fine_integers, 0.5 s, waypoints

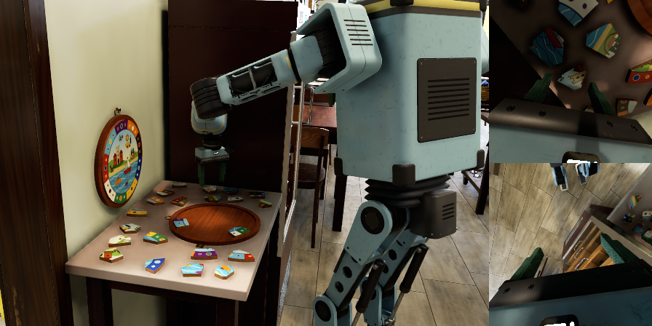R 286 -89 330, 0 0 -100, 0 100 0, 110. L 481 322 40, 0 0 -100, -4 100 0, 71. Base. Camera -818 1035 569, 80 -52 -30, -54 -84 4
28577,-8877,33025,6,31402,-2,11000,48093,32173,4047,670,-31400,-25,7100,0,0,0

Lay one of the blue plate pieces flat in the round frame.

28592,-8880,33007,9,31408,3,11000,48232,32451,3495,941,-31403,-33,7100,-1,1,-2
